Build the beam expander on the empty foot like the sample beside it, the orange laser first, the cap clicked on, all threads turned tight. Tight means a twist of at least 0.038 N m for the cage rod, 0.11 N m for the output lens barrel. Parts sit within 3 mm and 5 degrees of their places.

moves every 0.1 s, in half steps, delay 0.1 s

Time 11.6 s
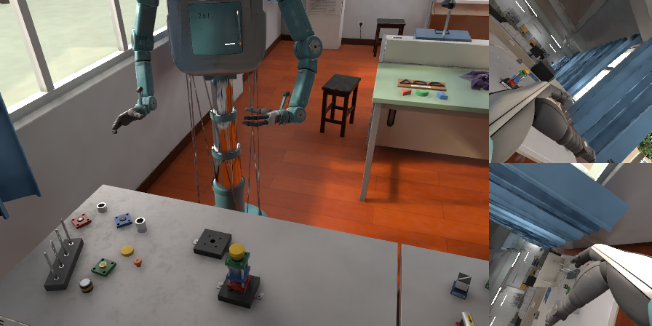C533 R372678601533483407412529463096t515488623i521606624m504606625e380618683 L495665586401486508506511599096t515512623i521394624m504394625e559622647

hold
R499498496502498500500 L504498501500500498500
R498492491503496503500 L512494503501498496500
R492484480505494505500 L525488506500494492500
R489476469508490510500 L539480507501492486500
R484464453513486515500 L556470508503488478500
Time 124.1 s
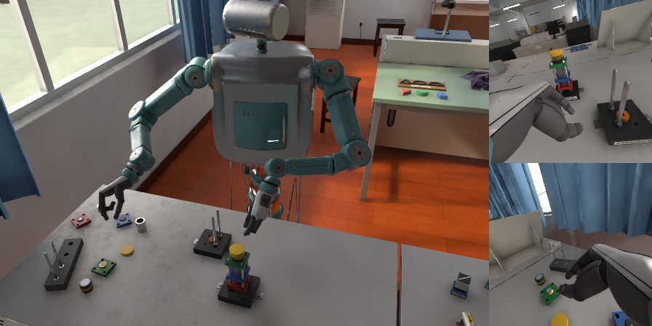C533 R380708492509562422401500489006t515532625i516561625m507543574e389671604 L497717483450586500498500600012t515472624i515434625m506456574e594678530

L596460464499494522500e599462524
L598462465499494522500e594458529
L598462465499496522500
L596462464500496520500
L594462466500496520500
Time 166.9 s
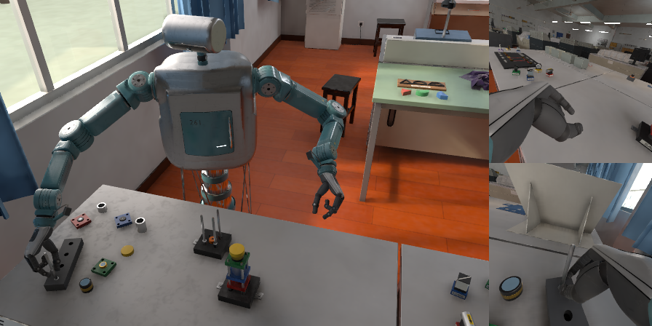C533 R342727452537588471444496417005t515532624i516561625m507543574e339668557 L553708489445561443428500569012t515472624i515434625m506456574e580678604

Rt500501500i500498500
R502500498t500500501i500501500
hold
Rt500504500i500496500
Rt500506500i500497501
Rt500507499i500496500
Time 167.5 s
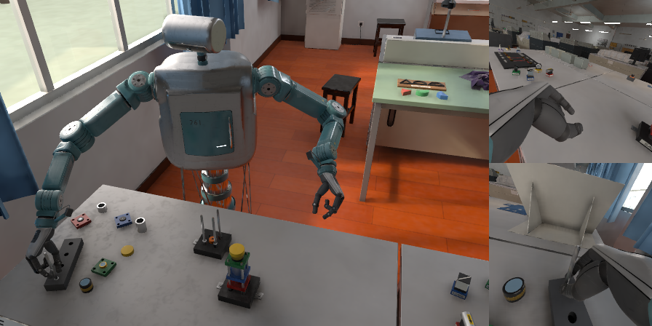C533 R343727451537588471444496417003t515534625i516559625m506543574e340668556 L553708489445561443428500569012t515472624i515434625m506456574e580678604

Rt500505500i501495500
Rt500501500
Rt500504498i501494498m500500499
Rt501509496i501491496m500500497
Rt501512495i501489495
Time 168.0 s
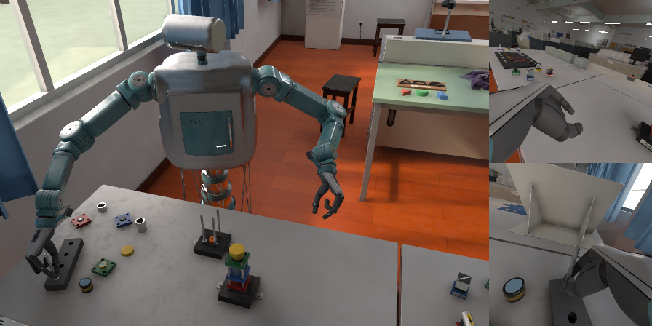C533 R343727451537588471444496417000t515537625i516555626m506543574e340668556 L553708489445561443428500569012t515472624i515434625m506456574e580678604

R500498500i502490496m500500497
R500492500m500500497
R498488500t501507498i501494498m500500497
R498488500t501504499i500496499m500500497
R500490500m500500497
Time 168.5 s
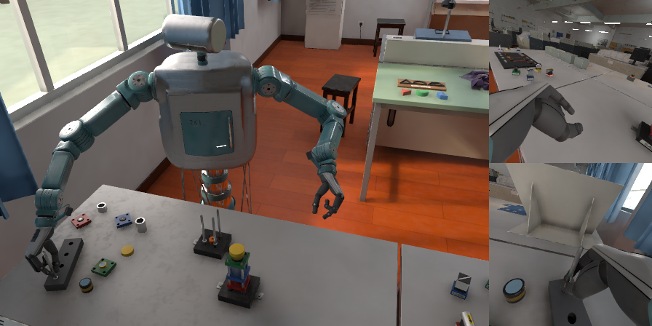C533 R343726451537588471444496417000t515538624i517555625m506544569e339668556 L553708489445561443428500569012t515472624i515434625m506456574e580678604

Rm500500497
Rt502505499i501494498
Rt502507498i501493497m500501498
Rt502508498i502492497m500501498
R500498500t501510497i501492497m500501498
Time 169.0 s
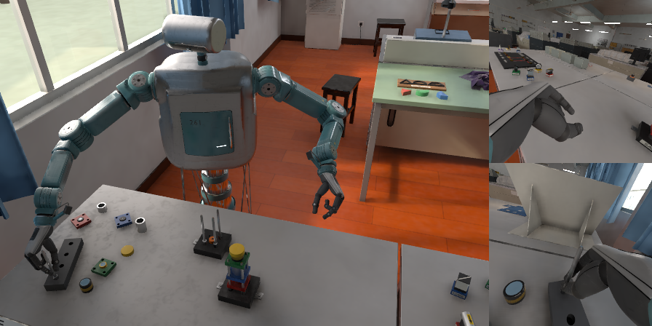C533 R343725451537588471444496417000t515537624i516555625m506544566e339667556 L553708489445561443428500569012t515472624i515434625m506456574e580678604

Rt501511497i501491497m500500498
R500502500m500500498
R500508500i502490497
R500510500i502490496
R500510500
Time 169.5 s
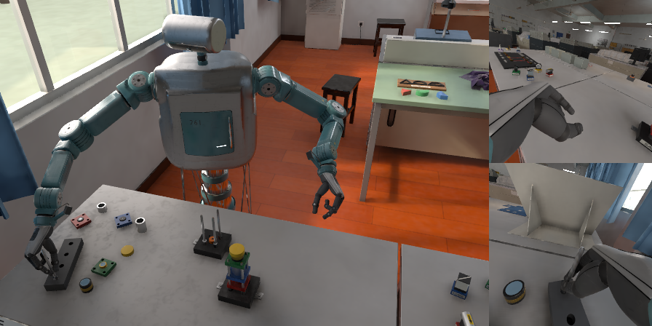C533 R343726451537588471444496417000t515539624i516555625m506545563e339668556 L553708489445561443428500569012t515472624i515434625m506456574e580678604

R500508500t501505498i501495498
Rt500501500i499500500
R500502500t500499500i499501500
Rt500498500i499502500
Rt500498500i500502500
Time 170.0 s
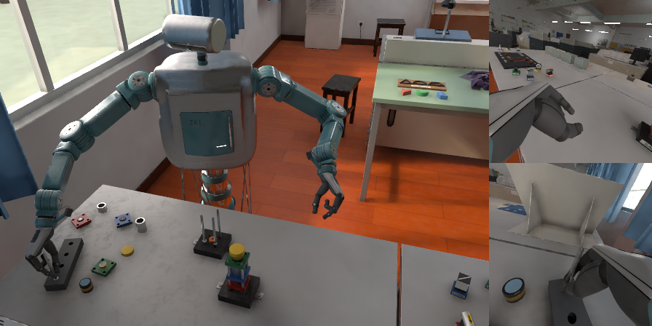C533 R343727451537588471444496417000t515537625i516557626m506545563e340668556 L553708489445561443428500569012t515472624i515434625m506456574e580678604

Rt500497500i500503500
Rt500496500i499504500m500499504
Ri499504500
Rm500499508
hold
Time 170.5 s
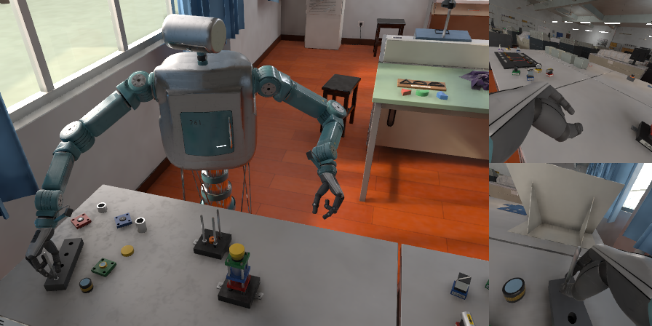C533 R343727451537588471444496417005t515533624i515561625m506544566e340668556 L553708489445561443428500569012t515472624i515434625m506456574e580678604

Rt500499500
Rm500500502
Rm500500502
Rm500500502
Rm500500502
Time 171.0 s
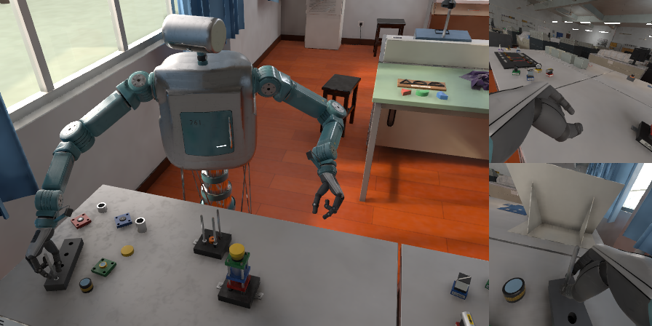C533 R343727451537588471444496417006t515532624i515562625m506543572e340668556 L553708489445561443428500569012t515472624i515434625m506456574e580678604

R498500502502500498500m500500502
Rt500505500i501495500
hold
Rt500505500i501495500
Rt500505500i500495500
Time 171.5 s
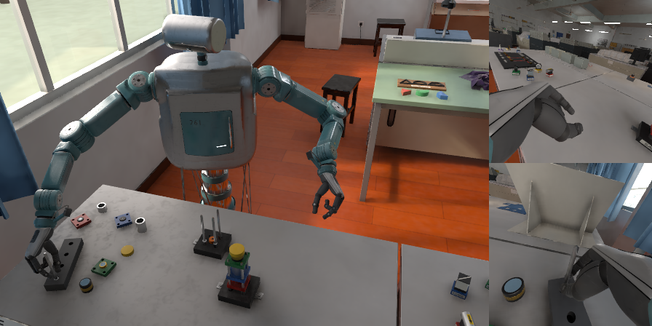C533 R342727451538588472444497417000t515535624i516558626m507543574e340668556 L553708489445561443428500569012t515472624i515434625m506456574e580678604

Rt500505500i500495500
Rt500502499i500498499
Rt500505497i501494497m500500498
Rt501510496i502490496m500500497
R500498500t501511496i502489496
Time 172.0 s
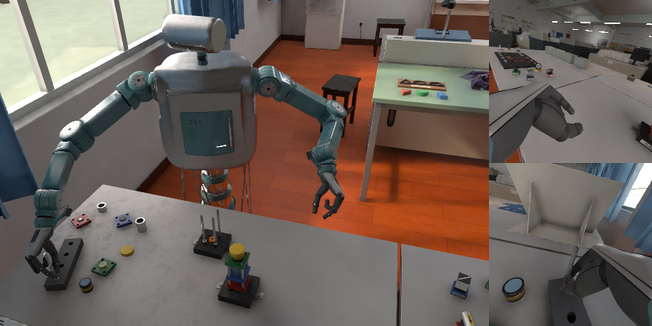C533 R342727451538588472444497417000t515537624i516556625m507543574e340668556 L553708489445561443428500569012t515472624i515434625m506456574e580678604

R500492500m500500497
R500488500m500500497
R500488500m500500497
R498490500m500500497
hold
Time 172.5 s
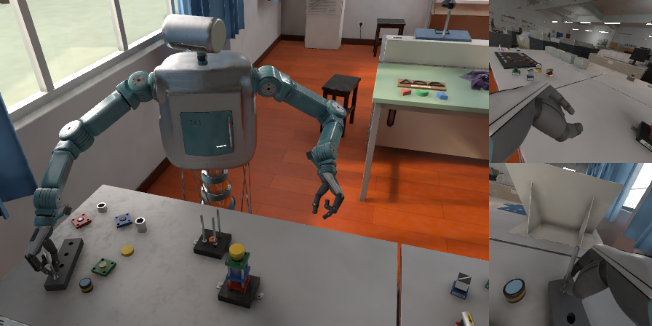C533 R343725451538588472444497417000t515538624i516556625m507544569e339667556 L553708489445561443428500569012t515472624i515434625m506456574e580678604

R500496500m500500497
hold
Rm500500497
hold
hold
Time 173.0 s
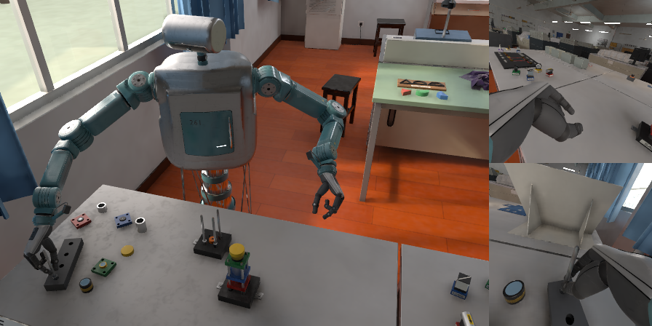C533 R342725451538588472444497417000t515538624i516556625m507544565e339667556 L553708489445561443428500569012t515472624i515434625m506456574e580678604

R500494500m500501498
R500486500
R500476500
R502472500
R508470502
R513472505500498500500
